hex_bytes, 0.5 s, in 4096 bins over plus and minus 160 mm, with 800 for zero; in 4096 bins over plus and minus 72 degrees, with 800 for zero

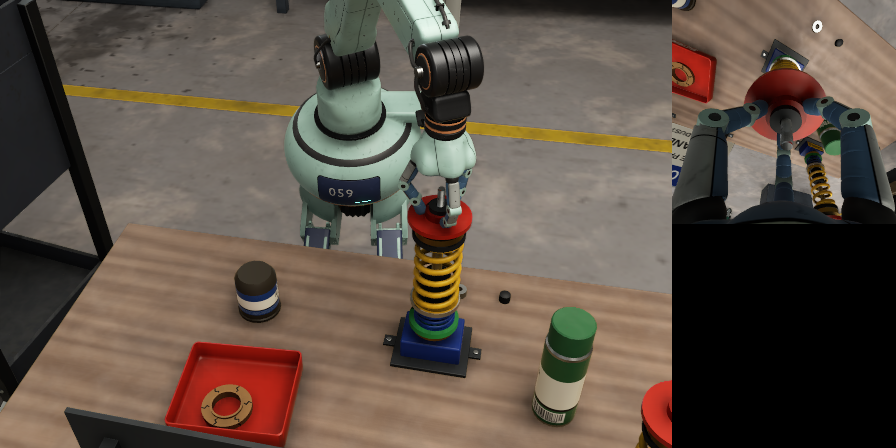R 130 759 911, 0 100 1, 97 0 -26, 42, tips 0 -28 146, 28 16 146, -22 12 146. Base. Camera 1097, -3 65 76, 100 4 0

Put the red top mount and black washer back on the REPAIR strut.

80080080080080080092080078D80185383A804759865800800800800
